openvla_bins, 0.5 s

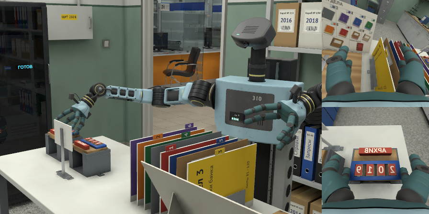R -416 87 1798, -59 74 -34, -64 -16 75, 112, tips 19 -79 123, 19 78 124, -19 68 128, -19 -68 128. L 289 61 1149, -84 44 -30, -51 -50 70, 112, tips 19 66 131, 19 -66 131, -19 -66 131, -19 66 131. Base. Camera 596, 1 -98 -21

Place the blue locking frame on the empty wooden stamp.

128 128 128 128 128 128 255 128 128 128 128 128 128 128 139 125 128 117 125 128 128 128 128 128 128 255 128 128 128 128 128 128 128 128 128 128 128 128 128 128 128
